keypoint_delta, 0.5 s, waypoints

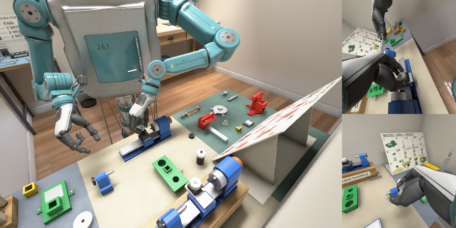R -254 360 334, 63 76 -14, -22 0 -97, 20, tips 16 23 125, 15 72 125, 7 44 74. L -129 420 477, 1 100 1, 56 -1 83, 24, tips 14 -29 124, 24 -68 126, 6 -68 125. Base. Camera 503, -2 61 80, 100 3 0

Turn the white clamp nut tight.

R500500500501500504499500496t500501500i500500500m500500499 L499500499463500501537499500t502498501i499506500m500505501 B500500500
